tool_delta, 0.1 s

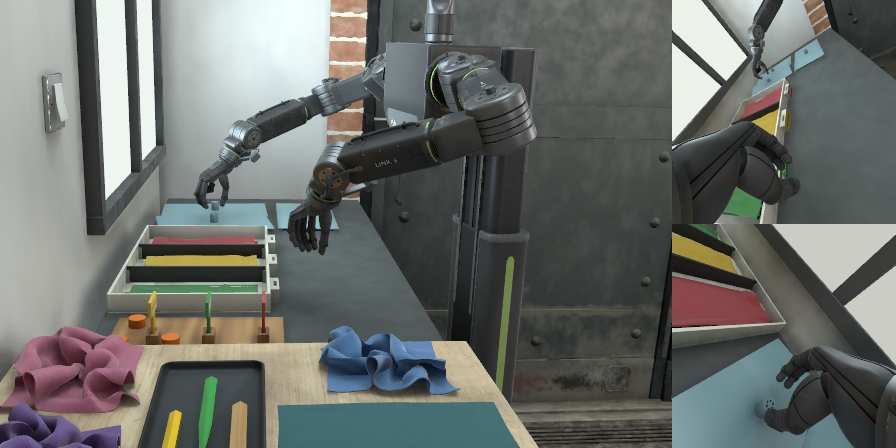R -310 433 1877, 0 100 1, -86 0 -51, 34, tips 12 16 104, 20 63 106, 5 63 105, -8 34 55, -18 33 50. L -24 389 1342, 7 100 5, 56 0 -83, 18, tips 13 -24 104, 17 -55 105, 4 -55 105, -11 -55 102, -23 -56 92. Base. Camera 501, 1 25 97, 100 -3 0

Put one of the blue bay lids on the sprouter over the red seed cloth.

R499498503501499495500t500500500i500500500m500500500r500500500l500500500 L500500500500500500499t500500500i500499500m500500500r500501500l500500500 B500500500
